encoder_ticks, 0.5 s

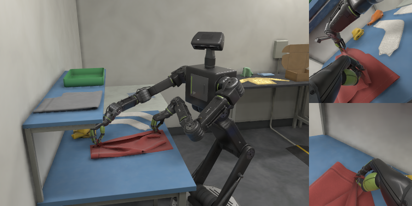R joints 58 28 -59 65 37 -45 58, 701 -176 866, 21 32 -92, 96 -24 13, 0, tips 17 42 123, 22 55 127, 9 54 127, -12 47 121, -27 49 109. L joints 52 2 -91 117 9 -96 75, 317 -139 870, 13 -7 -99, -88 46 -15, 0, tips 14 -59 116, 25 -62 127, 4 -55 124, -12 -52 122, -27 -54 109. Torso joints 422. Base. Camera 1129 1224 1574, -48 -82 -31, -86 51 -1
2710,2365,1378,2785,2469,1531,2706,0,17,42,123,22,55,127,9,54,127,-12,47,121,-27,49,109,2645,2067,1013,3381,2153,957,2903,0,14,-59,116,25,-62,127,4,-55,124,-12,-52,122,-27,-54,109,422,0,0,2048

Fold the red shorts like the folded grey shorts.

2691,2391,1401,2784,2529,1590,2673,0,16,49,119,21,50,123,5,53,124,-12,54,122,-28,57,109,2640,2045,1010,3371,2153,950,2904,0,16,-48,120,21,-51,123,4,-56,124,-12,-58,122,-28,-60,109,422,0,0,2048
